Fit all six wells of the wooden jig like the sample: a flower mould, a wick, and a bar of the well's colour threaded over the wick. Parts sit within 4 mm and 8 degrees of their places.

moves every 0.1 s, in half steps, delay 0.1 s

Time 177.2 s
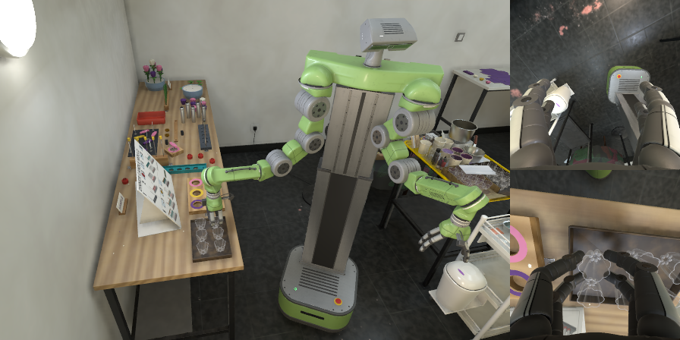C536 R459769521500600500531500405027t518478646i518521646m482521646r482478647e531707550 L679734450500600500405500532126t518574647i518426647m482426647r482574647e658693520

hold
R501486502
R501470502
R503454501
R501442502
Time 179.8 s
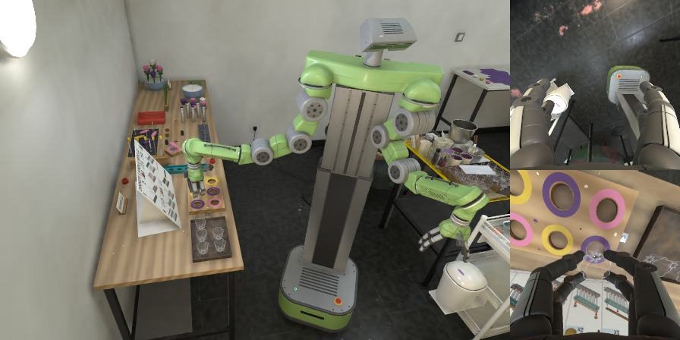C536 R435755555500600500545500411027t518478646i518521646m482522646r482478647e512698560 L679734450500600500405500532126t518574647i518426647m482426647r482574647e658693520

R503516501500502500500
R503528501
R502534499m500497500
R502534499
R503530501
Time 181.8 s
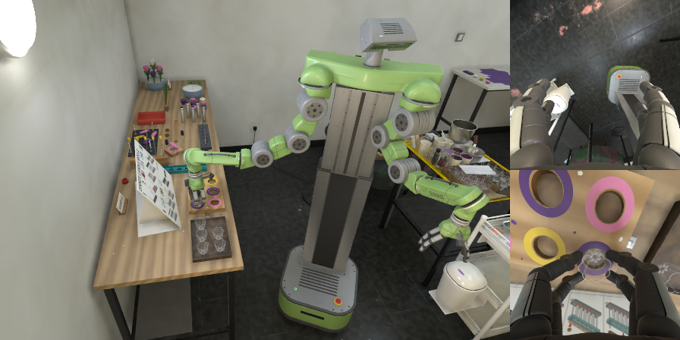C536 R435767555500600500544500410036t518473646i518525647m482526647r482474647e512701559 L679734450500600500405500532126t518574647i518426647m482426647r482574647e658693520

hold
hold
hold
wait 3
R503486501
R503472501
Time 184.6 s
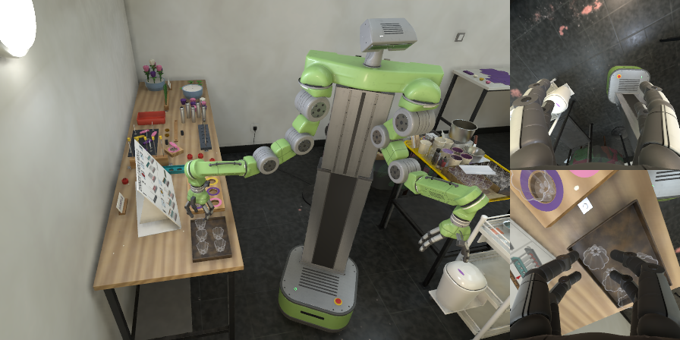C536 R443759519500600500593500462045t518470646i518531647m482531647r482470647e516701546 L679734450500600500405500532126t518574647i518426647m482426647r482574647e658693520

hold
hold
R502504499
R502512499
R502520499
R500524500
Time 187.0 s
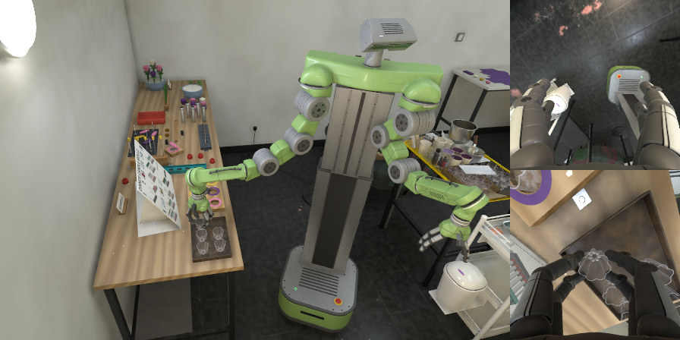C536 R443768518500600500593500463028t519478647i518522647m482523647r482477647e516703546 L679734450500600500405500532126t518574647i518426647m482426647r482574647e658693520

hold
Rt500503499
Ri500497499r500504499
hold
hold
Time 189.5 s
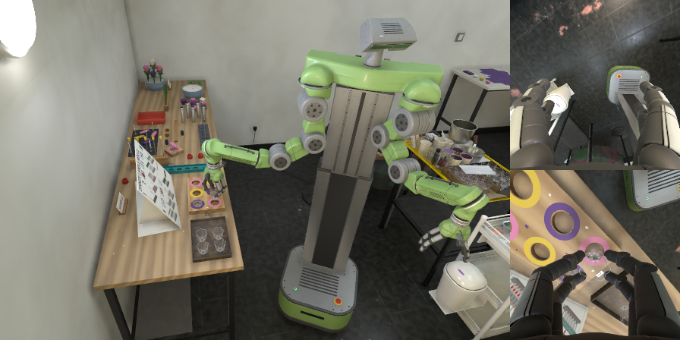C536 R457758559500600500583500444027t519479647i518521647m482522646r482478646e533707561 L679734450500600500405500532126t518574647i518426647m482426647r482574647e658693520

hold
hold
R503500501
hold
hold
R501498502
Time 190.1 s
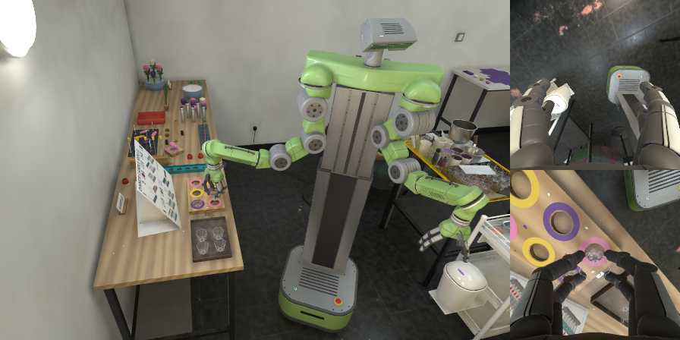C536 R457759559500600500583500444027t519479647i518521647m482522646r482478646e533707561 L679734450500600500405500532126t518574647i518426647m482426647r482574647e658693520

R501500502
R501508502
R503518501
R503526501
R501532502
R501528502
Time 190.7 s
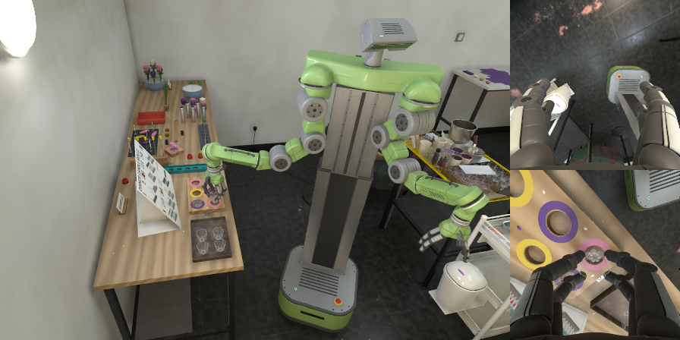C536 R457764559500600500583500444027t519479647i518521647m482522646r482478646e533708561 L679734450500600500405500532126t518574647i518426647m482426647r482574647e658693520

R501518502
R503508501
hold
hold
R501498502
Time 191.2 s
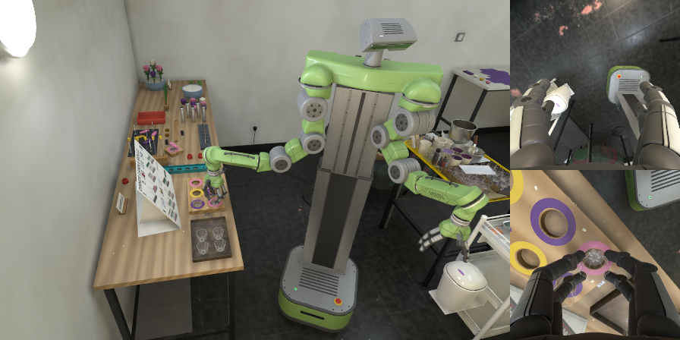C536 R457767559500600500583500444027t519479647i518521647m482522646r482478646e533709561 L679734450500600500405500532126t518574647i518426647m482426647r482574647e658693520

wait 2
Rt500501500i500498500m500499500r500501500
Rt500499500i500499500m500499500r500501500
Ri500501500m500501500r500499500
Rt500498500i500502500m500502500r500498500
Rt500498500i500503500m500503500r500497500
Rt500497500i500503500m500503500r500497500
Rt500493500i500508500m500507500r500493500
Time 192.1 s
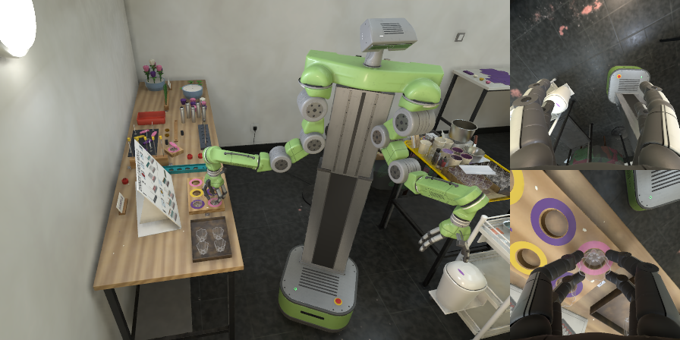C536 R457767559500600500583500444033t519476647i518524647m482525646r482475646e533709561 L679734450500600500405500532126t518574647i518426647m482426647r482574647e658693520

Rr500495500
Rt500495500r500496500
hold
hold
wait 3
R501486502
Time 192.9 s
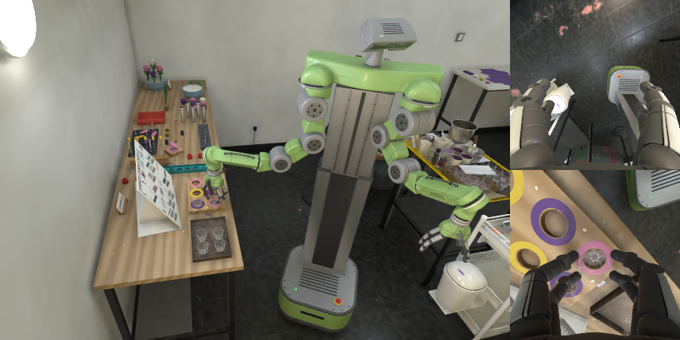C536 R457767559500600500583500444046t519469647i518531647m482531647r482470647e533709561 L679734450500600500405500532126t518574647i518426647m482426647r482574647e658693520

R502472499
R502458492498496501500
R504450484500492500500
R508454466500486500500
R510466448499480498500
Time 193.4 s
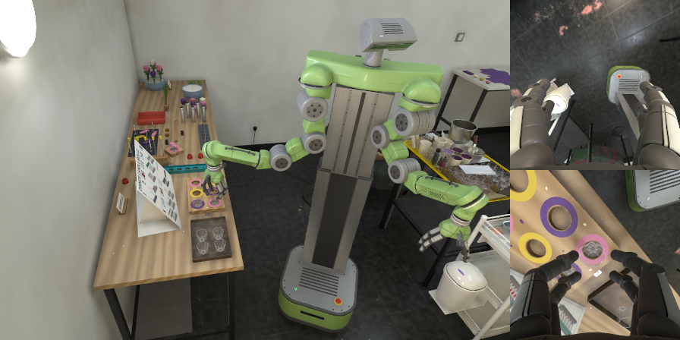C536 R457757554499600500586501449046t519469647i518531647m482531646r482469647e533706560 L679734450500600500405500532126t518574647i518426647m482426647r482574647e658693520

R511476434499474498500
R510480425499468498500
R511484422500466500500
R512490420500468500500
R513496419500468500500
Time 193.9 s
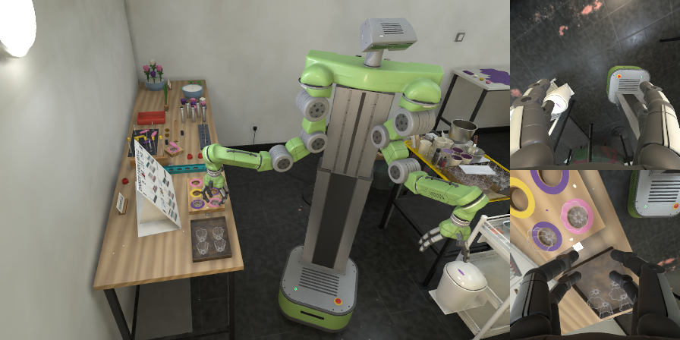C536 R460752534500600501597500474046t519469647i518531647m482531646r482469647e533704554 L679734450500600500405500532126t518574647i518426647m482426647r482574647e658693520

R513502419497468499500
R512508424497470499500
R510512430498472501500
R509512435498474501500
R511514443500478500500
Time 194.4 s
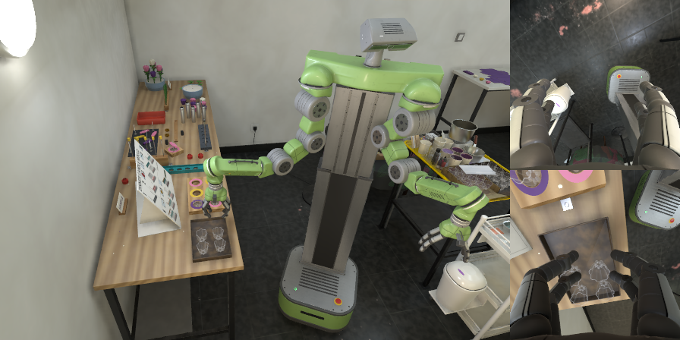C536 R463754514500600500600500502046t519469647i518531647m482531646r482469647e531704547 L679734450500600500405500532126t518574647i518426647m482426647r482574647e658693520

R511516455499482498500
R507518464498486501500
R505518476498492501500
R504514486498494501500
R501508495
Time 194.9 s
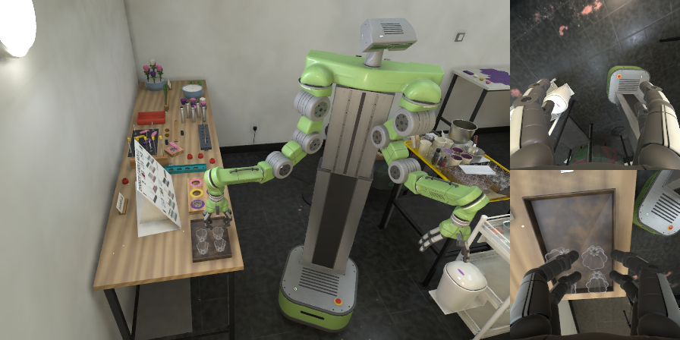C536 R465759505500600500599500514046t519469647i518531647m482531646r482469647e530705544 L679734450500600500405500532126t518574647i518426647m482426647r482574647e658693520

hold
hold
hold
R501504502
R500512500
R499520498
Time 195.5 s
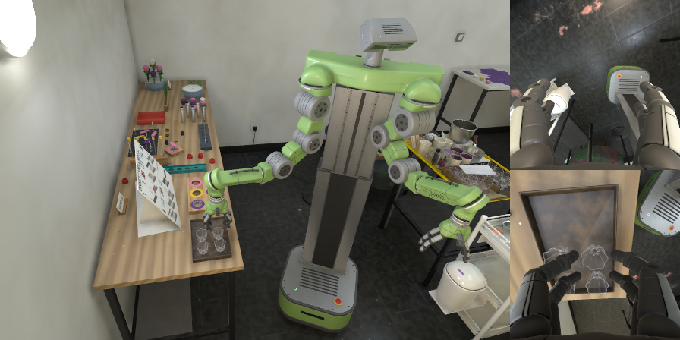C536 R464761504500600500599500514046t519469647i518531647m482531646r482469647e530706544 L679734450500600500405500532126t518574647i518426647m482426647r482574647e658693520

R501526497
R502526499
R501522502
R501516502
R502512503500500500500
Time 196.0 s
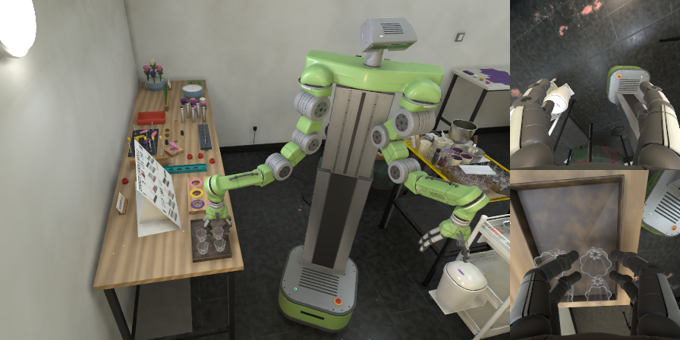C536 R464767504500600500599500514046t519469647i518531647m482531646r482469647e530707544 L679734450500600500405500532126t518574647i518426647m482426647r482574647e658693520

R501506502
hold
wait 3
Rt500506500i500495500m500495500r500505500
hold
Rt500506500i500494500m500495500r500505500
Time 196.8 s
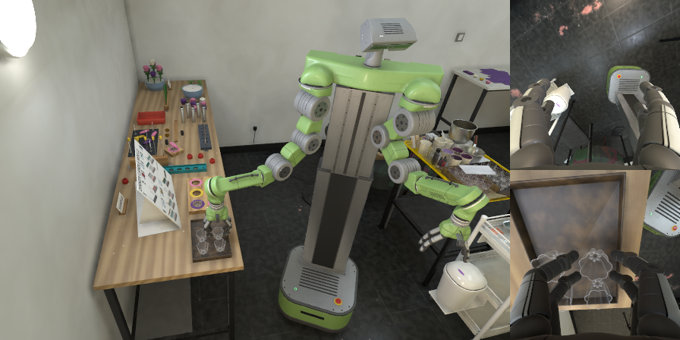C536 R464768504500600500599500514042t519472647i518529647m482529646r482471647e530708544 L679734450500600500405500532126t518574647i518426647m482426647r482574647e658693520

Rt500506500i500494500m500495500r500505500
Rt500506500i500494500m500495500r500505500
Rt500506500i500494500m500495500r500505500
Rt500501500i500499500m500500501r500505500
Rt500503499i500496499m500498499r500502499
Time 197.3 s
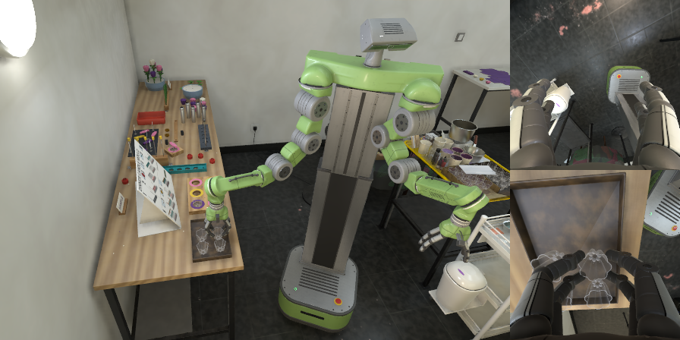C536 R464768504500600500599500514028t519479647i518523647m482523647r482478647e530708544 L679734450500600500405500532126t518574647i518426647m482426647r482574647e658693520

Rt500504498i500495498m500496498r500503499
Rm500495498r500502499
Rt500503499
hold
hold
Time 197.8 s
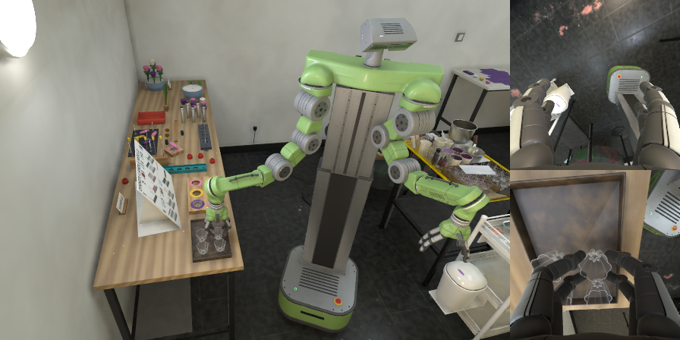C536 R464768504500600500599500514027t519479647i518522647m482523646r482478646e530708544 L679734450500600500405500532126t518574647i518426647m482426647r482574647e658693520

R501486502
R501470502
R501454502
R502444503
R498434508500502500500
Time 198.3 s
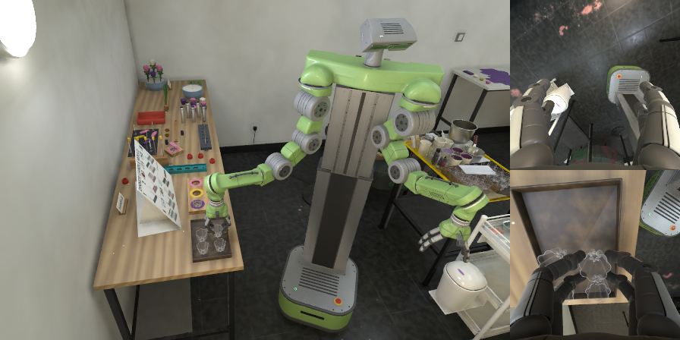C536 R464761504500600500599500514027t519479647i518522646m482522646r482478646e530705544 L679734450500600500405500532126t518574647i518426647m482426647r482574647e658693520

R492432518500506500500
R484446537500514500500
R477462557501522497500
R468472573501528497500
R464476583500530500500e482492524
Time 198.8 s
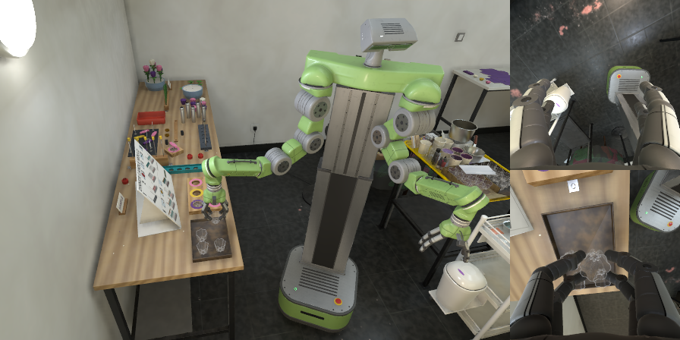C536 R460747513500600500600500501027t519479647i518522646m482522646r482478646e527700547 L679734450500600500405500532126t518574647i518426647m482426647r482574647e658693520

R464482587500532500500e483496526
R465484589500532500500e483494526
R466490591501532502500
R466496593503534501500
R466500593502534499500
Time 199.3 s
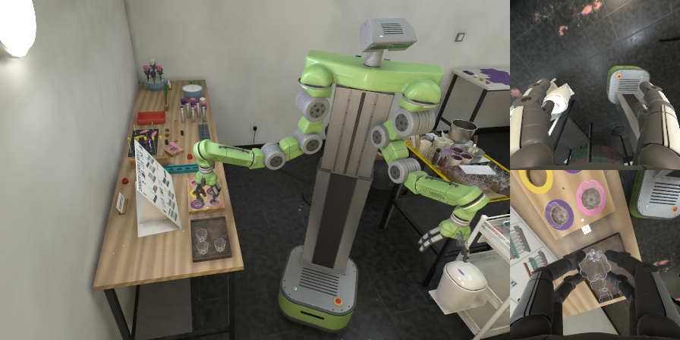C536 R450744537500600499596500472027t519479647i518522646m482522646r482478646e522698554 L679734450500600500405500532126t518574647i518426647m482426647r482574647e658693520

R462500595500532500500
R461506596501532502500m500498500r500503499
R460512594501532502500
R463518588501528502500
R464520583501524502500
